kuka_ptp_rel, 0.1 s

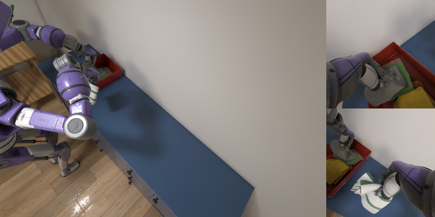R joints 126 64 -77 133 78 -91 68, 424 -190 257, -11 0 -99, 99 0 -11, 5, tips 15 27 125, 22 48 125, 7 47 125, -10 43 56. L joints 109 31 -84 98 53 -79 66, 577 57 135, -7 1 -100, -100 4 7, 4, tips 16 -28 124, 26 -47 125, 6 -47 125, -10 -44 55. Torso joints 420. Base. Camera 175 -805 1000, 49 26 -83, 66 -73 16

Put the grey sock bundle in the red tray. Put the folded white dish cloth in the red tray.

R: GRIP(0.0)
L: PTP_REL {A1 -0.16, A2 -0.58, A3 -0.05, A4 -1.22, A5 0.39, A6 0.39, A7 -0.90}
L: GRIP(0.2)
